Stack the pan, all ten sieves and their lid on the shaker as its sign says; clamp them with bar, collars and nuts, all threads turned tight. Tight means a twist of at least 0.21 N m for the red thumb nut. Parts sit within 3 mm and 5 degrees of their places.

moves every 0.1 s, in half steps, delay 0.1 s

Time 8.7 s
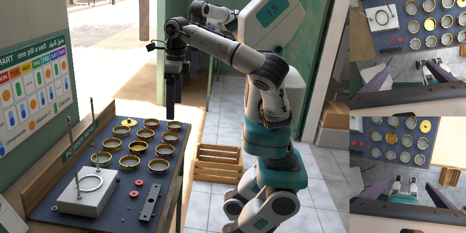C525 R523595570500600500517500599128e569545627 L501601484500600500517500599128e564555450

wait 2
L501500496
L501498492500498502500
L502496488501494504500
L503494482501492504500
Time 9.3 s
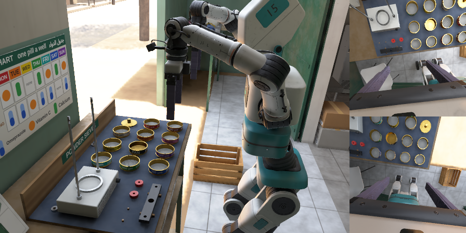C525 R523595570500600500517500599128e569545627 L502600483499600500516500599128e565555449

L504494476501492504500e520498491
L506494475501490506500e526498488
L507494471501488506500e527502484
L508494465503488507500e530506481
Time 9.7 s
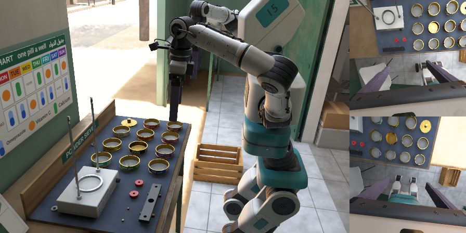C525 R523595570500600500517500599128e569545627 L502599479496600501510500600128e569555446

L510496463503486509500e534510479
L511496461503484509500e536512478
L513498460505484509500e537514476
L513500458507484509500e539518474
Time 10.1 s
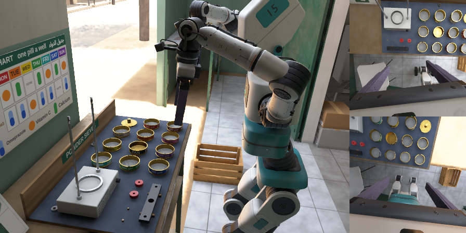C525 R523595570500600500517500599128e569545627 L505598470488599503498497600128e577557442

L513504458507484509500e539524474
L513508460509484510500e539528474
L515512462509484508500e539532472
L514518464509484508500e535536471
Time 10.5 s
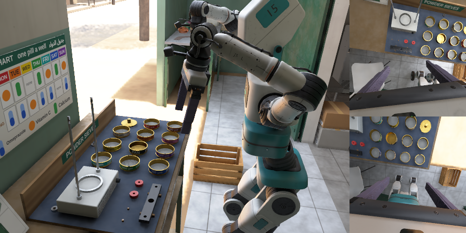C525 R523595570500600500517500599128e569545627 L508599461480598507486490598128e585563436

L510524467511484508500e533540473
L509530473513488508500e531546473
L505534481513490506500e525550474
L500540486513492506500e518552477
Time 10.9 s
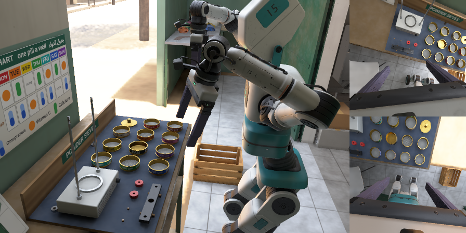C525 R523595570500600500517500599128e569545627 L510605455473595514477480595128e593572429

L497544493513494504500e512554478
L493546505512498504500e506556479
L489548516512500504500e497556481
L485546526511504506500e492558485
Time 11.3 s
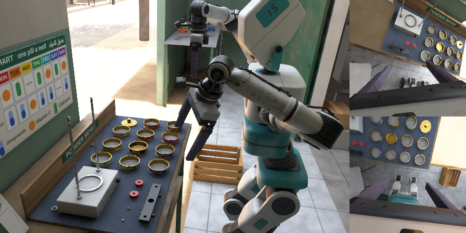C525 R523595570500600500517500599128e569545627 L509613454469593521474470592128e596584424

L482544535511506506500e484556487
L480540547509508506500e475554490
L479534555507512505500e469548493
L477528563507514507500e464542496
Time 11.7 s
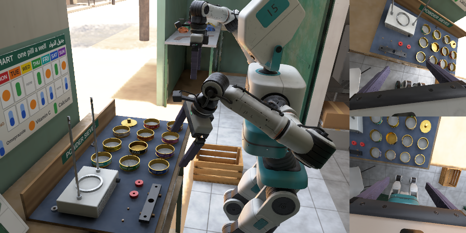C525 R523595570500600500517500599128e569545627 L505624463466589531481461590128e593596421

L478522569505514507500e464532498
L480516572503516509500e460526499
L483510574501518508500e457520503
L485506577498518510500e455512505
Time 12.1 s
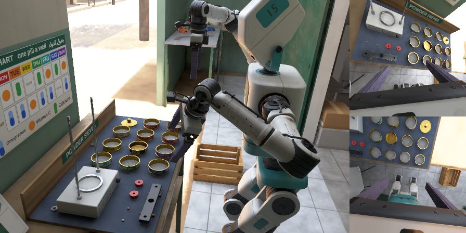C525 R523595570500600500517500599128e569545627 L500628478465586538494458590128e584604421

L487504575498518510500
L490500573496518512500
Re500500502 L494498570494518511500e460492509
L499496565492518513500e465482512
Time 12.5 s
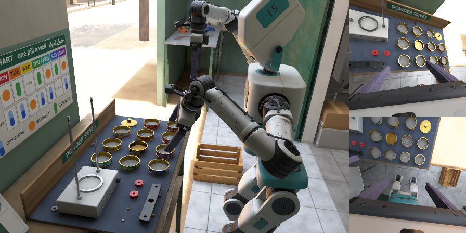C525 R523595570500600500517500599128e569545627 L498629493464584540508460591128e574606423

L501492567489518514500e465474514
L502494563487516514500e465470514
L502496549488514512500e474472512
L506496539490514512500e482472511
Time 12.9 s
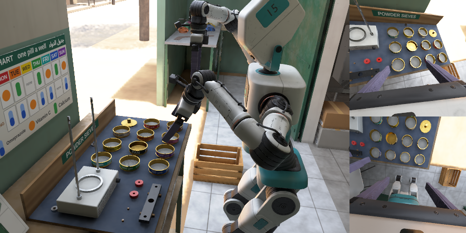C525 R523595570500600500517500599128e569545627 L498628506461584538522468592128e566601426

L506496536490512512500e484472511
L505496529488510510500e486466512
L504496525488510510500e488468512
L505498519488508510500e492470511
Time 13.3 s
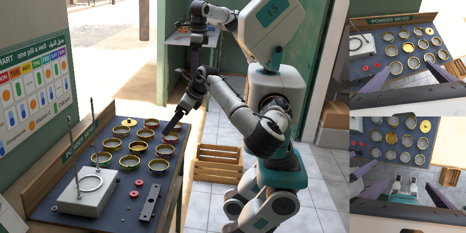C525 R523595570500600500517500599128e569545627 L499627514456584534534481592128e562595428

L506498515488506510500e494470509
L504498511490506509500e499472508
L505498507491504507500e501474506
L503498505491504507500
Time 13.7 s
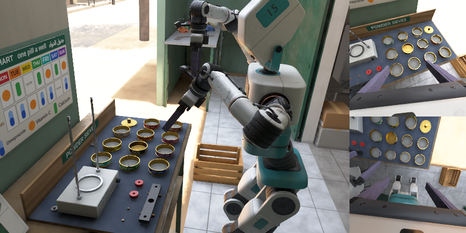C525 R524595570500600500517500599128e569545627 L500627517453583529539490592128e561588430

L502500502493502507500e503480507
L502500502495502505500
L502498500495502503500e506484503
L500500500495502503500e504486503
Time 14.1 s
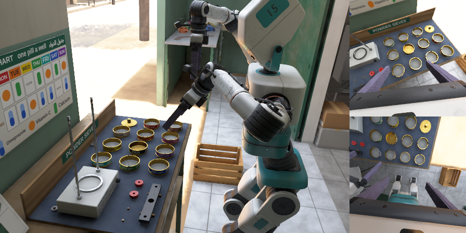C525 R523595570500600500517500599128e569545627 L500627518449582525541497591128e561584432

L500500500e501492504
L500500500498500502500e500496502
Le500498500
hold
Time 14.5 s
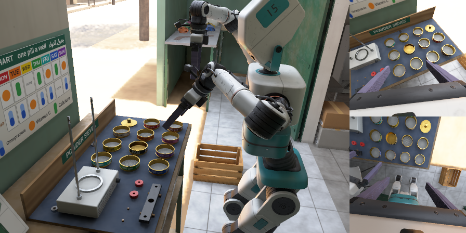C525 R523595570500600500517500599128e569545627 L500627518448582524542500591128e562582432

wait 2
R500492500e500490500 L500492500e502492500
R500476500e500476500 L500476500e502476500
R500460500e500462498 L500460500e500462500
R500450500e500456498 L500450500e500456500
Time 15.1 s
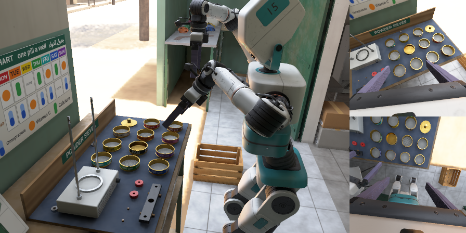C525 R523593570500600500517500599128e569543627 L500625518448582524542500591128e562579432

R500448500e501456496 L500448500e500454500
R500456500e500458498 L500454500e500456500
R500464500e500460502 L502462500e500460500
R500474500e499462506 L502476500e500466498
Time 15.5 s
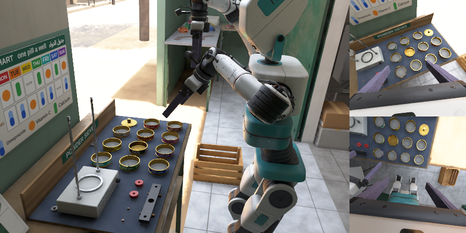C525 R523582570500600500517500599128e569534626 L500613518448582524542500591128e562569432

L500492500
hold
hold
hold
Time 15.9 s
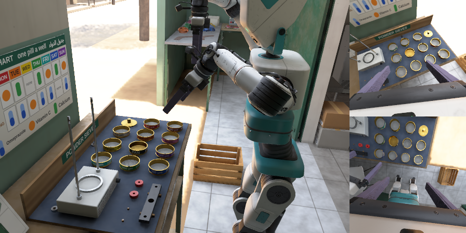C525 R523579570500600500517500599128e569529627 L500610518448582524542500591128e562565432

hold
L500498500 B500500501
B500500506
B501500515
B501500525
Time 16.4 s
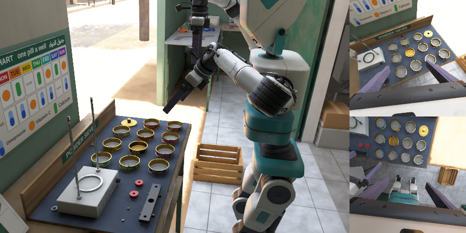C525 R523578569500600500516500599128e568529627 L500610518448582524541500591128e563565432

B501500534
L500500498 B501500542
B502500551
R500500498 B502500558
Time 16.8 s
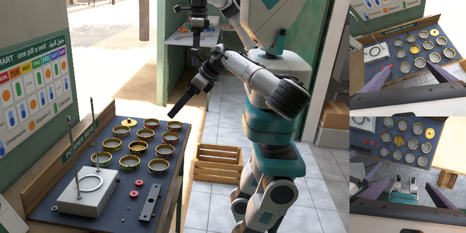C525 R522578560500600500506500600128e561529622 L504610506446582518532500595128e574565427

L500500498 B502500564
B502500569
B502500574
B503500577
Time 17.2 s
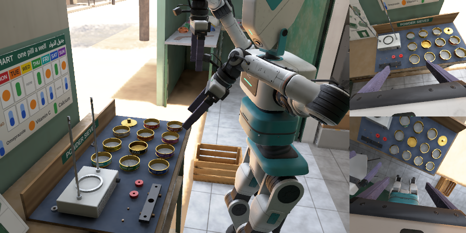C525 R522578545500600500490500599128e548529610 L513610489443582509516500599128e599565422

B503500580
B503501581
B503501581
B503500579
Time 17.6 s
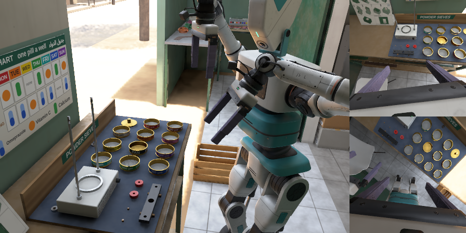C525 R527578520500600500464500593128e536529592 L533610464443582494489500599128e630565422

B502500577
B502500574
B502500569
B502500564
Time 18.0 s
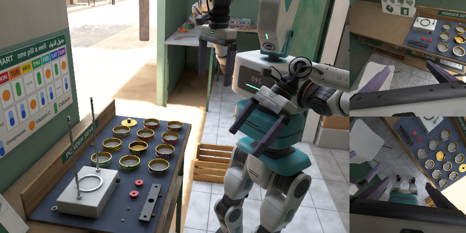C525 R536578500500600500443500582128e529529573 L556610447446582481466500594128e660565429

B502500558
B502500550
B502500542
B501500534
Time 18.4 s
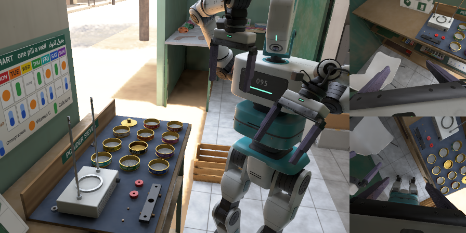C525 R547578487500600500429500571128e526529557 L576610438450582471450500587128e681565439

B501500525
L498500502 B500500515
R498500502 B501500506
B508500505
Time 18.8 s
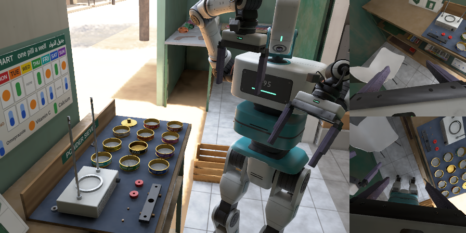C525 R552578482500600500424500565128e526529550 L585610436453582467443500582128e690565445

B520500512
B534501522
B547502529
B555502534
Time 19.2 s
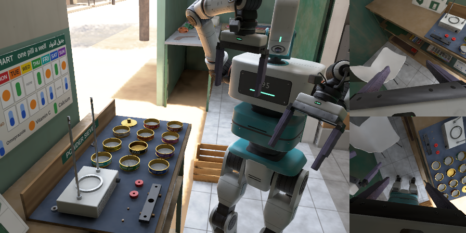C525 R550578477500600500422500563128e521529541 L584610431454582466441500581128e688565442

B559502536
R500500498 B559502537
L502500500 B555502535
B547501530
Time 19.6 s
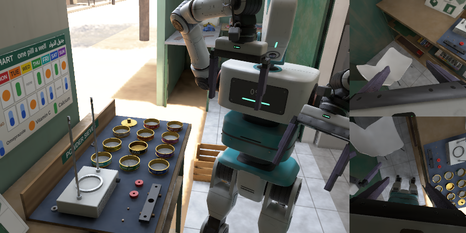C525 R543578448500600500415500553128e508529511 L582610407458582461432500573128e685565430

B537501523
B523500515
R501498506 L500498502 B509500506
R501498506 B501500497
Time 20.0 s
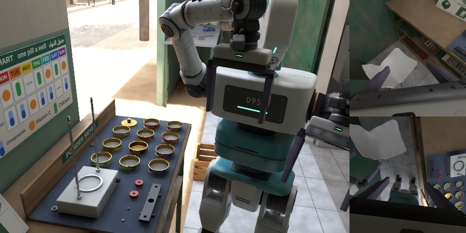C525 R541579430500600500412500547128e501529490 L583610392461582458427500568128e684565423

B499500489
B499500481
B501500474
L498500502 B502500468
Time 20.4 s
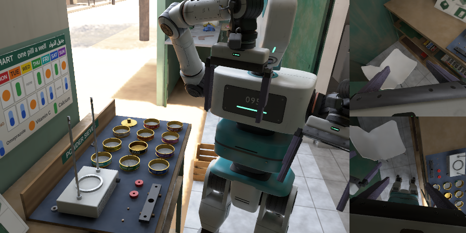C525 R538578431500600500413500549128e500529493 L579610392460582459429500570128e681565420

B502500461
B501500454
R498500502 B501500448
B501500443
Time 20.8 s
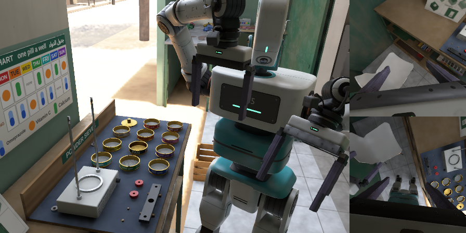C525 R529578436500600500419500559128e498529502 L565610392455582464437500578128e669565409

L498500500 B502500437
B502500432
B502500428
B502500425
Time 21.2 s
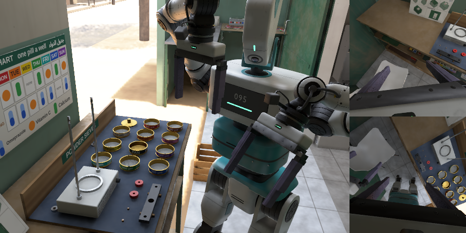C525 R515578447500600500432500573128e497529518 L542610397450582473453500588128e647565394

B502500422
B502500420
B502499418
B502499417
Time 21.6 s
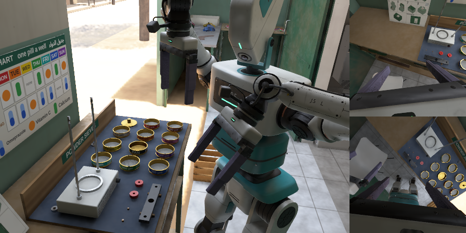C525 R501578464500600500451500587128e500529537 L516610410445582486475500597128e617565382

B502500416
B502500417
B502500418
B502500420
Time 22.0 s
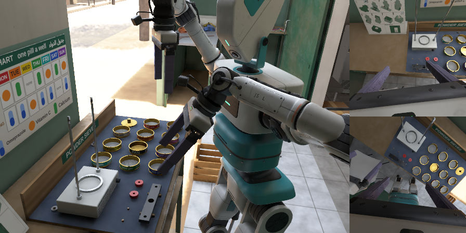C525 R492578483500600500472500596128e508529557 L494610427443582498497500600128e582565377

B502500422
B501500425
B501500429
B502500433
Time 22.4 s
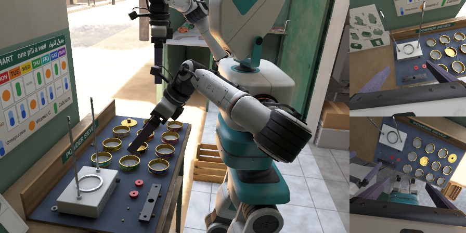C525 R487578508500600500498500600128e521529573 L474610453444582513524500597128e550565380

B502500438
B501500443
B501500449
B501500455
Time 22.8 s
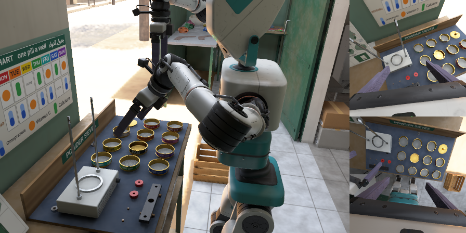C525 R487578526500600500517500598128e533529583 L464610474448582524542500591128e525565388

R500500498 B501500462
L500500498 B501500468
B501500475
B501500483
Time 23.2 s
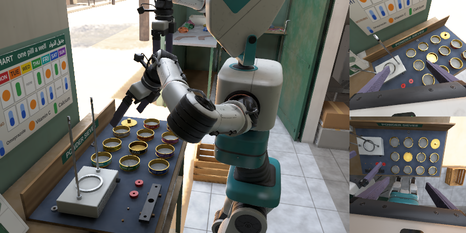C525 R489578536500600500528500596128e542529588 L460610487451582529552500586128e510565396

L500500498 B500500491
R498500498
hold
hold
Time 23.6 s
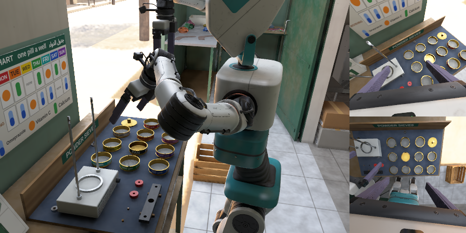C525 R490578540500600500532500595128e544529589 L459610493452582532556500583128e506565398

hold
R509500528 L503522521500502500464
R521500556 L507544544
R528500584e539502567 L509562564500504500500
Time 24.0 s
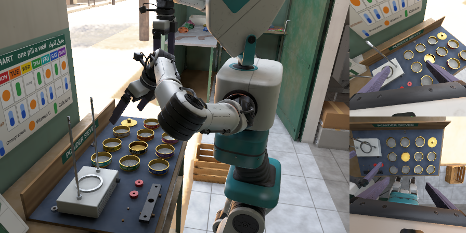C525 R490578540500600500532500595128e545529591 L459610493452582532556500583128e505564399

R532500597e546504575 L510572575500506500500
R534498599e548510577 L511576577
R534500601e549516573 L511578577502506500500
R535500603e550522567 L511578577502506500500
